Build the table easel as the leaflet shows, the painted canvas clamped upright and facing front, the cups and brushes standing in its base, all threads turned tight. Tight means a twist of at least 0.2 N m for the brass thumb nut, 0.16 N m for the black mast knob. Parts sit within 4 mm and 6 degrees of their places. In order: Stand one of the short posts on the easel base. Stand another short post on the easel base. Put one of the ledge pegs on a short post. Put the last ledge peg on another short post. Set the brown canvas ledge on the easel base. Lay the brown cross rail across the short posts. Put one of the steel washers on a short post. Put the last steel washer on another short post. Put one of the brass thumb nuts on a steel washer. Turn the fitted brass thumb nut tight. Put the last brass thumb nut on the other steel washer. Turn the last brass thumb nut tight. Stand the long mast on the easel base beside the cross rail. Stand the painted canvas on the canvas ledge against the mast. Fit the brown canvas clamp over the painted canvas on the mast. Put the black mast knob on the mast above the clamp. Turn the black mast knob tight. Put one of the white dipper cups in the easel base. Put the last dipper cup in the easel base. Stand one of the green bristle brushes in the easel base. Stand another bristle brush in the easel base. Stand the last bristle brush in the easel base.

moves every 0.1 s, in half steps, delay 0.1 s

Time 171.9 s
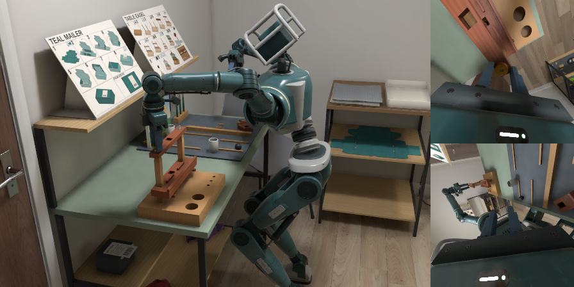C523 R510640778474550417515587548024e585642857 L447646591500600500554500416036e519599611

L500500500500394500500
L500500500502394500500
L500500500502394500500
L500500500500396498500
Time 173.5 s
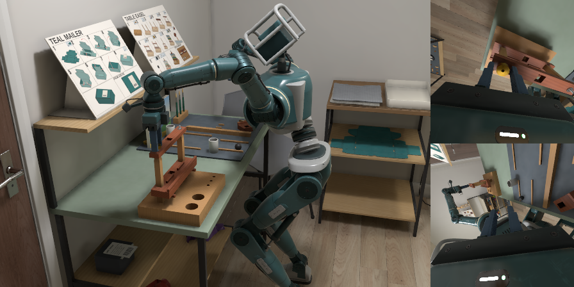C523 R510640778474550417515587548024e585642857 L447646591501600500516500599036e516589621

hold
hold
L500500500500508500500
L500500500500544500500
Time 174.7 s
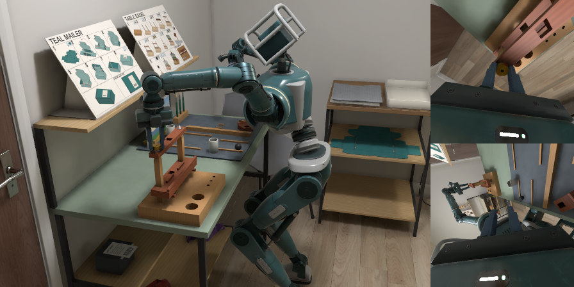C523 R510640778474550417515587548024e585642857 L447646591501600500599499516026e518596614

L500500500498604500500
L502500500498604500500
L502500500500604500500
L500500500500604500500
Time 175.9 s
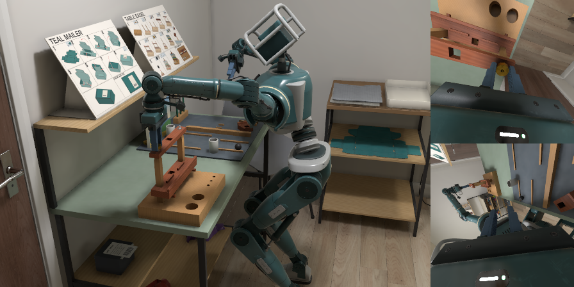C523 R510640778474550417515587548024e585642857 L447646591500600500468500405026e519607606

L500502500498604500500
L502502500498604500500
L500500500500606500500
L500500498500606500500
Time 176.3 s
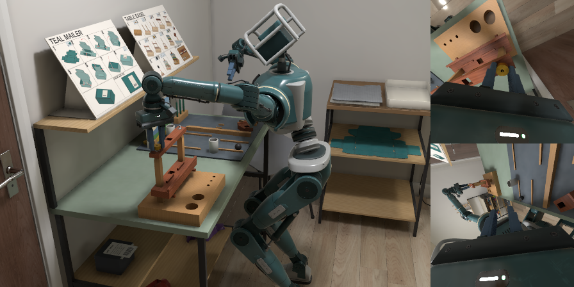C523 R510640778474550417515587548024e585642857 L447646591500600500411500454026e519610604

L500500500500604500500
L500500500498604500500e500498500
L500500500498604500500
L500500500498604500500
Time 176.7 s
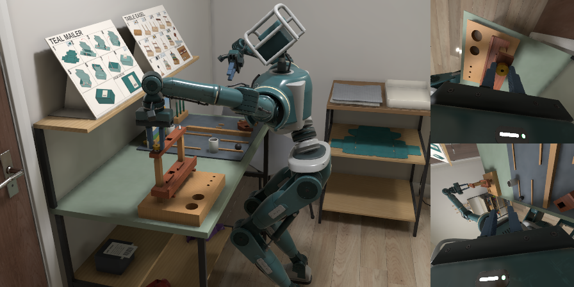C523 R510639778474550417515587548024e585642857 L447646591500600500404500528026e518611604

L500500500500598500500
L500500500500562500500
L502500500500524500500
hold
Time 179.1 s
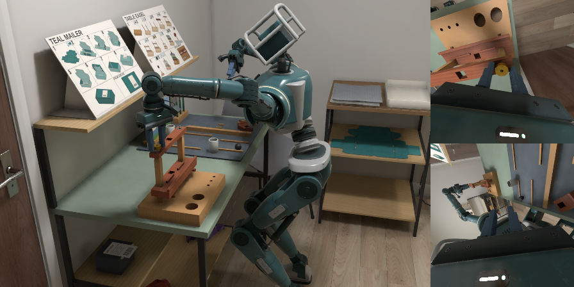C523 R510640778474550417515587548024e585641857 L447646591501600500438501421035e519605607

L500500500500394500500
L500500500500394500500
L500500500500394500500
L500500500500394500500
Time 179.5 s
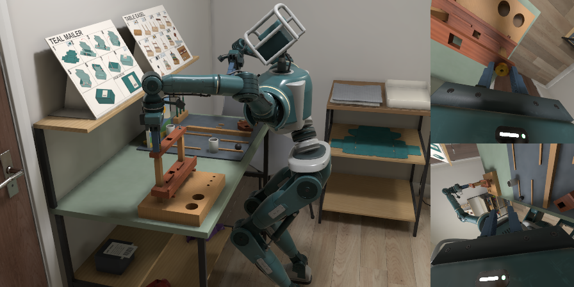C523 R510640778474550417515587548024e585641857 L447647591501600500511500401035e519601609

L500500500500394500500
L500500500500394500500
L500500500502396500500
L500498500502396500500
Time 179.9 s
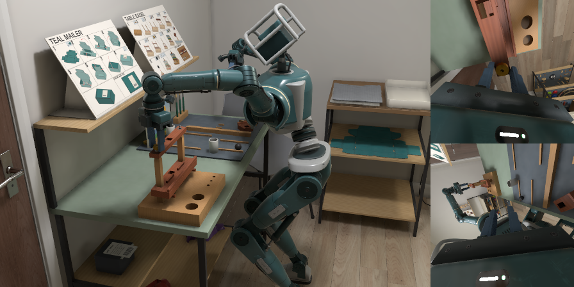C523 R510640778474550417515587548024e585641857 L447647591501600499578499437035e519597612

L500500500500394500500
L500500500500394500500
L500500500500394500500
L500500500500394500500
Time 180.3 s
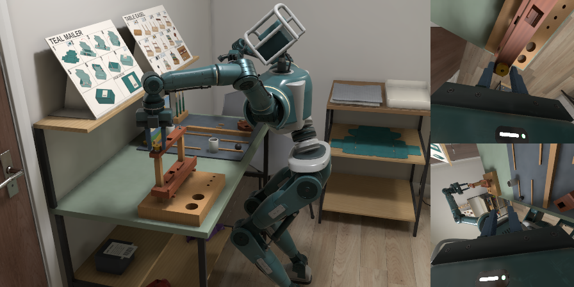C523 R510640778474550417515587548024e585641857 L447647591500600500600500509035e518593617

L500500500500394500500e494492513
L500500500502394500500e495498507
L500500500502394500500e498500500
L500498500500402500500
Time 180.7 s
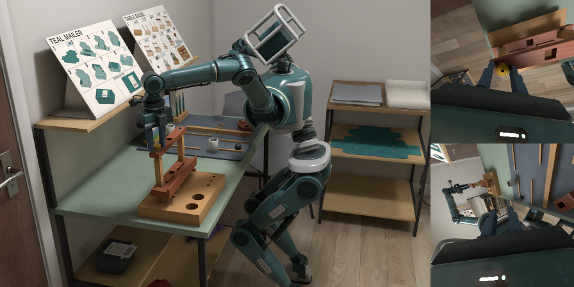C523 R510640778474550417515587548024e585642857 L447647591501600500565500576035e516590620

L500500500500438500500
L500500500500476500500
hold
hold
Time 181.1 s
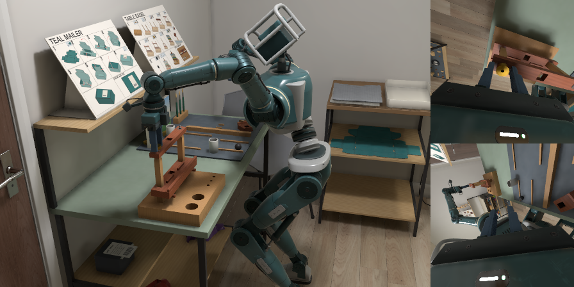C523 R510640778474550417515587548024e585642857 L447646591501600499523500597035e516589621

L500500500500502500465
hold
hold
hold
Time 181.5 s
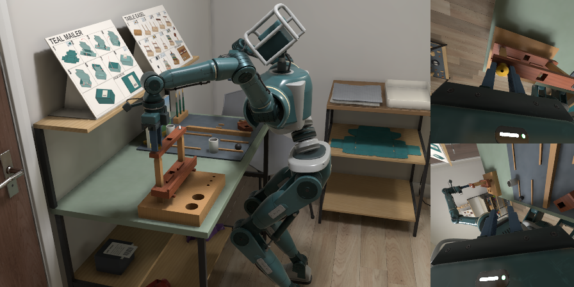C523 R510640778474550417515587548024e585642857 L447646591500600500523500597026e516589621

L500500500500506500500
L500500500500542500500
L500500500500580500500
L500500500500598500500
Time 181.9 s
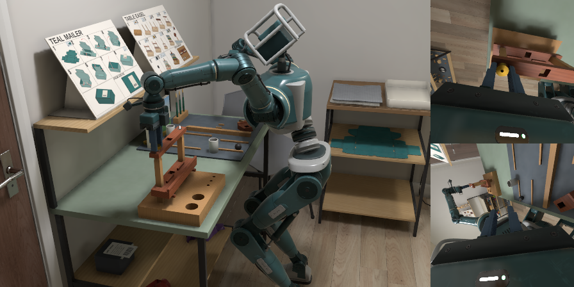C523 R510640778474550417515587548024e585642857 L447646591501600500543500590025e516590620

L500500500500602500500
L500500500500604500500
L502500500500604500500
L502500500500602500500
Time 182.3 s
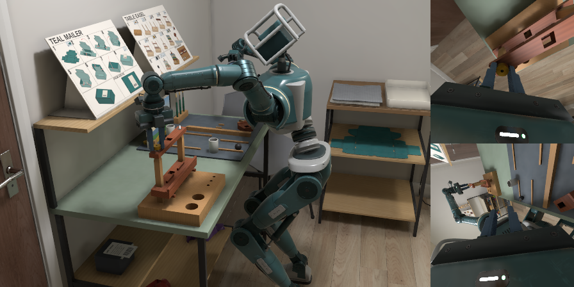C523 R510640778474550417515587548024e585642857 L447646591500600500593500537025e518594616

L500500500498602500500
L500500500498604500500
L500500500500604500500
L500500500500602500500
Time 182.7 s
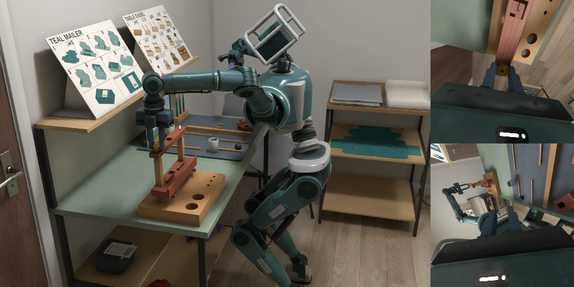C523 R510640778474550417515587548024e585642857 L447647591500600500593500463025e519598612

L500500500498602500500
L502500500498604500500
L502500500498600500500
L500500500500578498500
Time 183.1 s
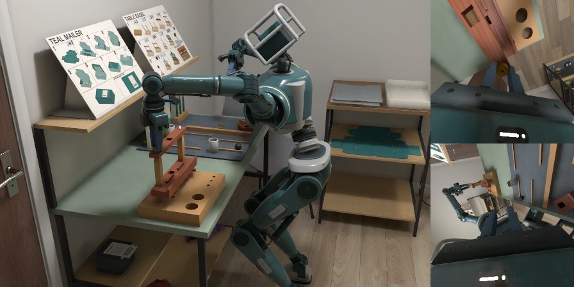C523 R510640778474550417515587548024e585642857 L447647591500600500543500410025e519602608

L500500500500556498500
L500500500498566500500
L502500500498588500500
L500500500498600500500
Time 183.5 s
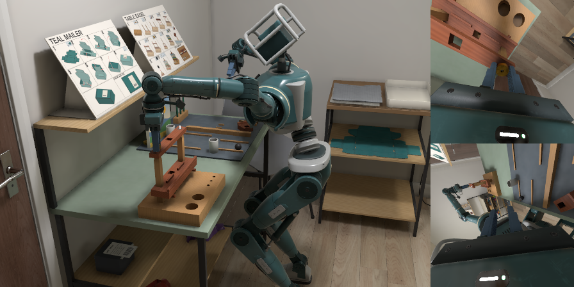C523 R510640778474550417515587548024e585642857 L447647591500600500492500400025e519605607

L500500500500604500500
L500500500500604500500
L500500500500604500500
L500500500500602500500
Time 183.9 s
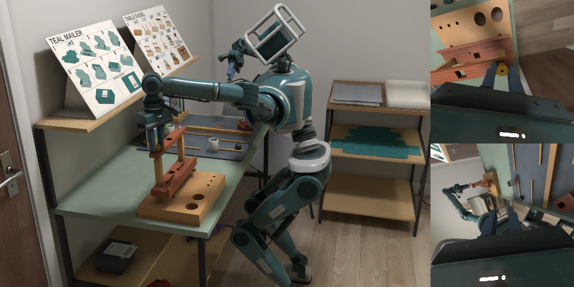C523 R510640778474550417515587548024e585642857 L447647591501600500426501433025e519608605

L500500500498602500500
L502500500498604500500
L500500500500604500500
L500500500500604500500e496500501
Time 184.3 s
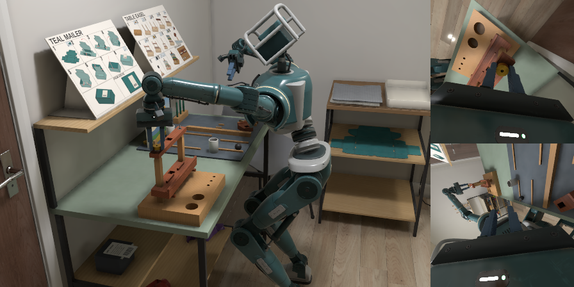C523 R510640778474550417515587548024e585642857 L447647591500600500400500502025e519611604

L500500500500604500500
L502500500500604500500
L500500500500596500500
L500500500500560500500
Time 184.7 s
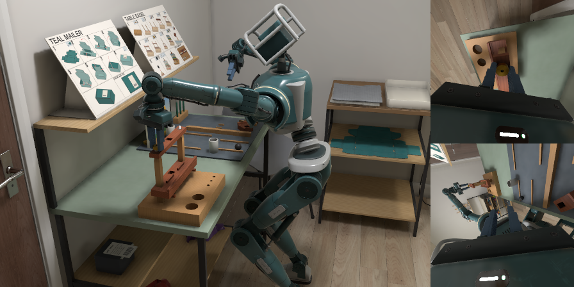C523 R510640778474550417515587548024e585642857 L447647591500600500428500570025e518612603

L500500500500522500500
L502500500500504500500
hold
hold
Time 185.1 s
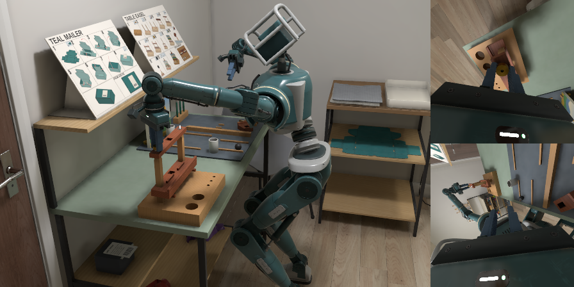C523 R510640778474550417515587548024e585642857 L447647591500600500442500581025e518613603

L500500500500500498510
hold
hold
hold
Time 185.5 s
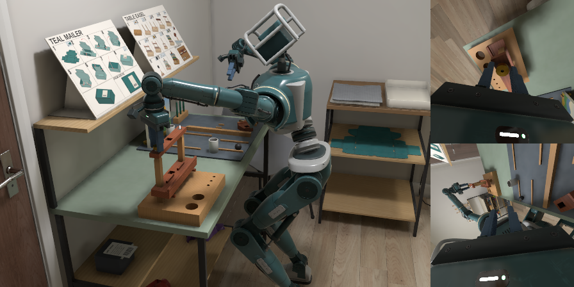C523 R510640778474550417515587548024e585642857 L447647591501600500442500581035e518613603

L500500500500492500500
L500500500500454500500
L500500500500412500500
L500500502500392500500
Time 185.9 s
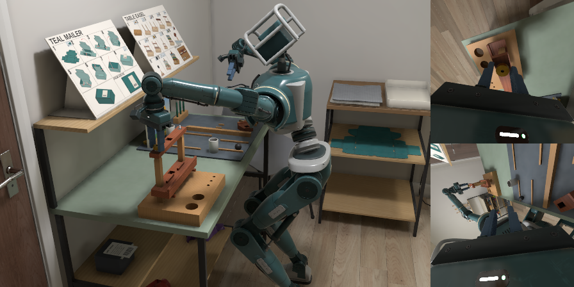C523 R510640778474550417515587548024e585642857 L447647590501600500425501566035e518612603

L500500502500388500500
L500500500500386500500
L500500500502386500500
L500500498502388500500
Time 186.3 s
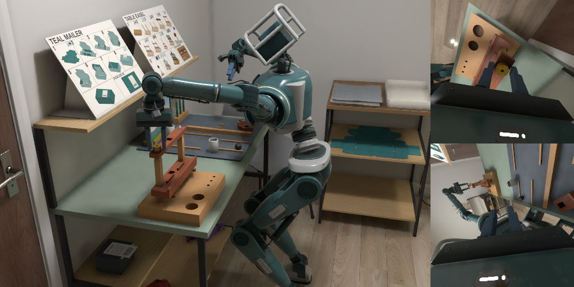C523 R510640778474550417515587548024e585642857 L447647591501600500400501490035e519609605

L500498500500388500500
L500500500500386500500
L500500500500386500500
L500500500502386500500
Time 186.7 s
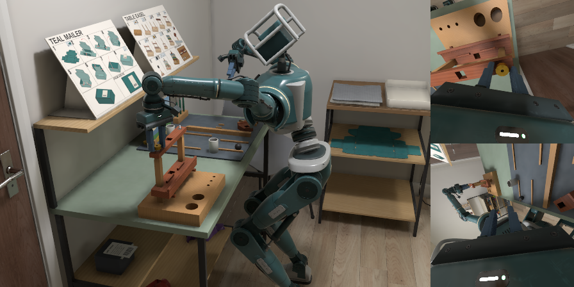C523 R510640778474550417515587548024e585642857 L447647591501600500440500420035e519606606

L500500500500388500500
L500500500500388500500
L500500500500388500500
L500500500502386500500
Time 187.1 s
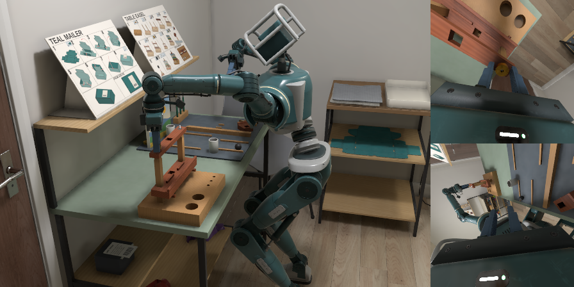C523 R510640778474550417515587548024e585642857 L447647591500600500518499402035e519602609

L500500500502386500500
L500500500500388500500
L500500500500388500500
L500498500500388500500
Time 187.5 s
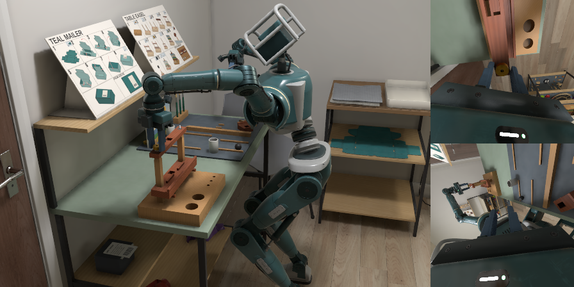C523 R510640778474550417515587548024e585642857 L447647591500600500584499446035e519597612

L498500500502386500500
L500500500502386500500
L500500500500388500500
L500500500500388498500e491484521
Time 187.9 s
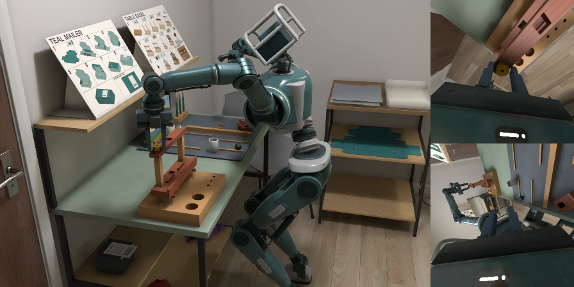C523 R510640778474550417515587548024e585642857 L447647591500600500597500526035e518593617

L500500500502388500500e493492511
L500500500502388500500e498498502
L500500500500394500500
L500500500500432500500
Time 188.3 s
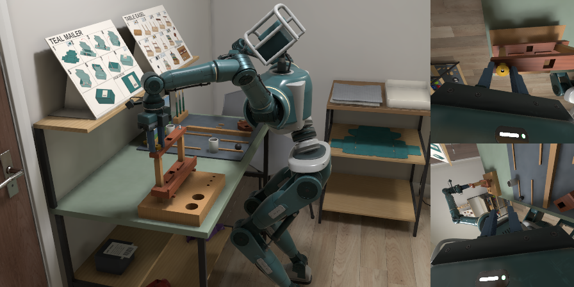C523 R510639778474550417515587548024e585642857 L447647591501600500547500588035e516590620

L500500500500474500500
hold
hold
L500500500500502500465
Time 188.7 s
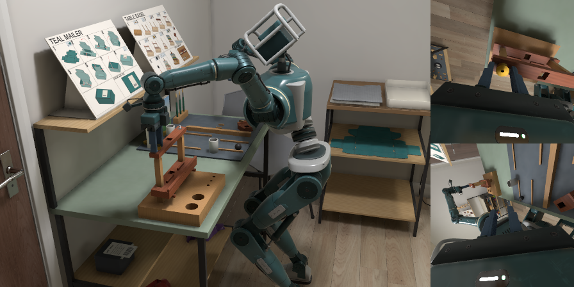C523 R510640778474550417515587548024e585642857 L447647591500600500528500596035e516589621

hold
hold
hold
L500500500500506500500
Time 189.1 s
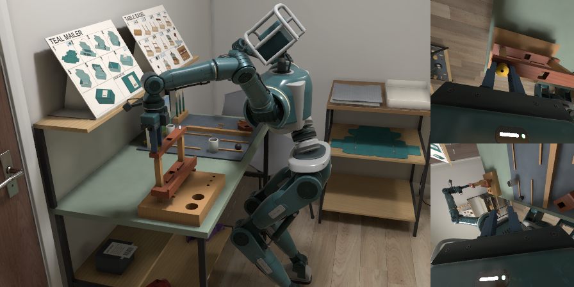C523 R510640778474550417515587548024e585642857 L447647591500600500528500596026e516589621

L500500500500540500500
L500500500500580500500
L500500500500600500500
L500500500500602500500
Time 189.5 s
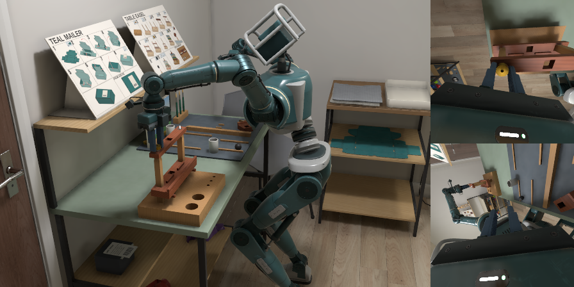C523 R510640778474550417515587548024e585642857 L447647591500600500562500578026e517591619

L500500500500602500500
L500500500500602500500
L500500500500602500500
L502500502500602500500
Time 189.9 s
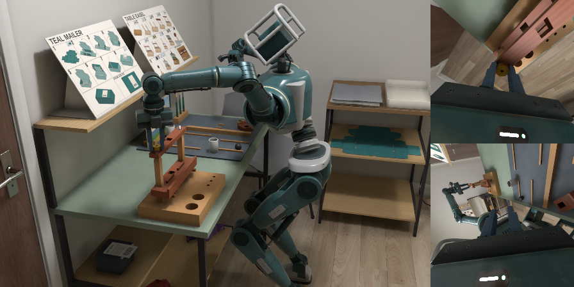C523 R510640778474550417515587548024e585642857 L447647590501600500599499515026e518595615

L502500502500602500500
L500500500500602500500
L500500500498602500500
L500500500498602500500
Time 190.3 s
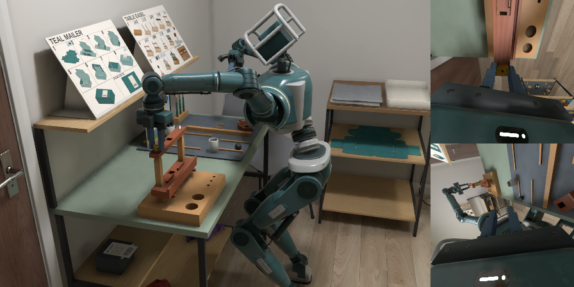C523 R510640778474550417515587548024e585642857 L447647591501600500583500444026e519599611

L500500500500602500500
L500500500500598500500
L502500500500576500500
L502500500500556500500
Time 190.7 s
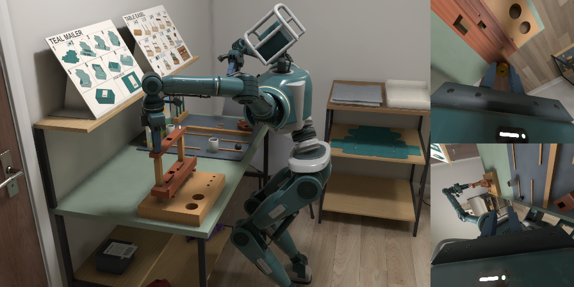C523 R510640778474550417515587548024e585642857 L447647591501600500526500403026e519603608

L500500500500566500500
L500500500498588500500
L500500500498600500500
L500500500500602500500
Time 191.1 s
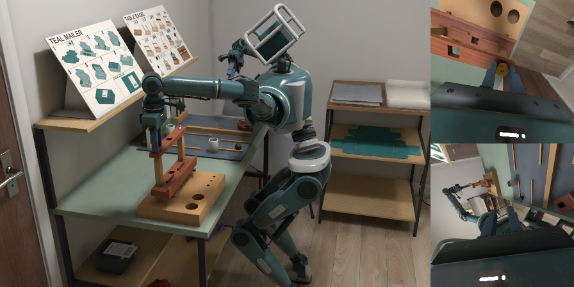C523 R510640778474550417515587548024e585642857 L447647591501600500472500404026e519606606

L500500500500602500500
L500500500500602500500
L500500500500602500500
L500500500500602500500
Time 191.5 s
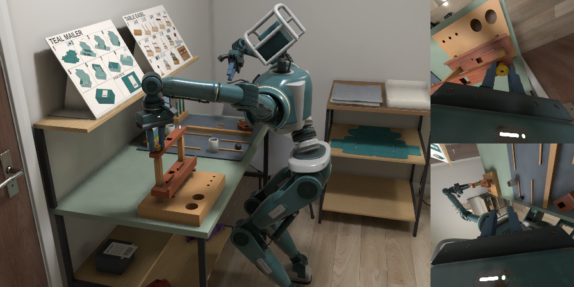C523 R510640778474550417515587548024e585642857 L447647591501600500414500449026e519609605

L500500500500602500500
L502500500500602500500
L502500500500602500500e500502500
L500500502500602500500
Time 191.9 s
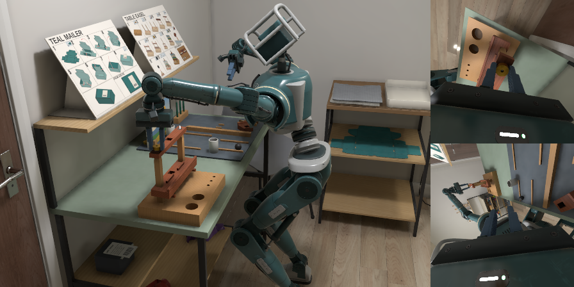C523 R510640778474550417515587548024e585642857 L447647590500600500402500521026e518611604

L500500502500602500500
L500500500500596500500
L502500500500562500500
hold
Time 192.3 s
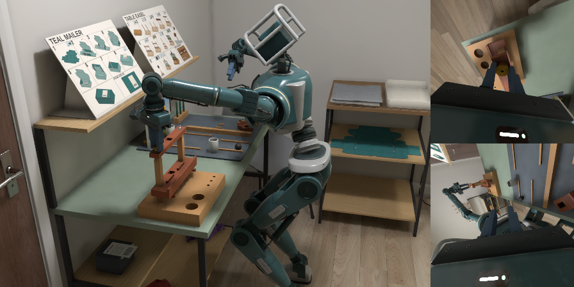C523 R510639778474550417515587548024e585642857 L447647591500600500438500579026e518613603

L500500500
hold
hold
L500500500500500500510
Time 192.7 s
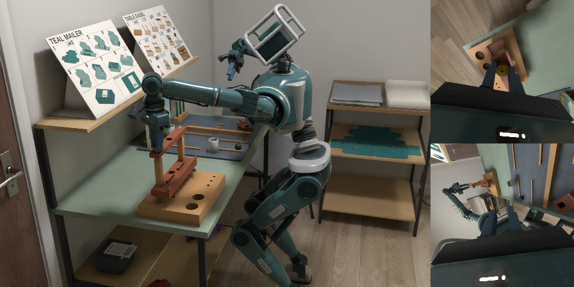C523 R510640778474550417515587548024e585642857 L447647591500600500442500581026e518613603

hold
hold
hold
L500500500500492498500
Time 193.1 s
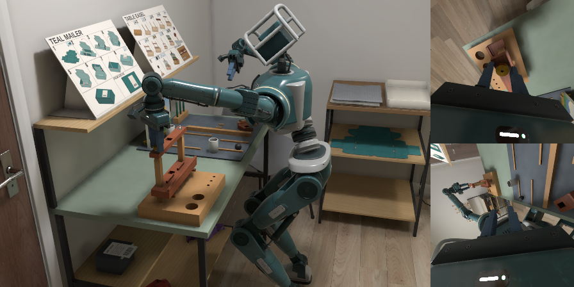C523 R510640778474550417515587548024e585642857 L447647591500600500442500581036e518613603

L500500500500456498500
L500500500500414500500
L500500500500394500500
L500500500500390500500
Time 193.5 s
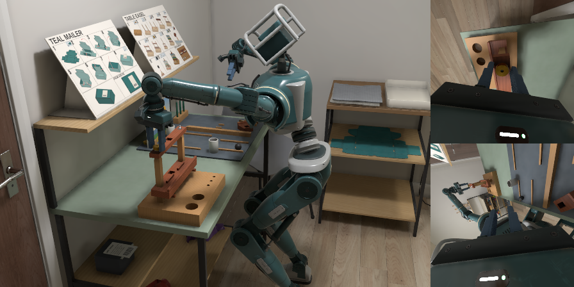C523 R510640778474550417515587548024e585642857 L447647591501600500414501551036e518612604

L500500500500388500500
L500500500500388500500
L500498500500388500500
L500500500500388500500
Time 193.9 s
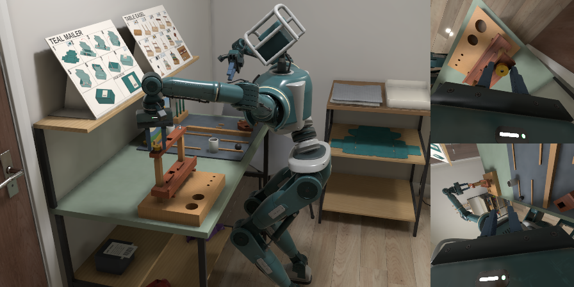C523 R510640778474550417515587548024e585642857 L447647591501600499404501472036e519609605

L500500500502388500500
L500500500502390500500
L500500500500390500500
L500500500500388500500
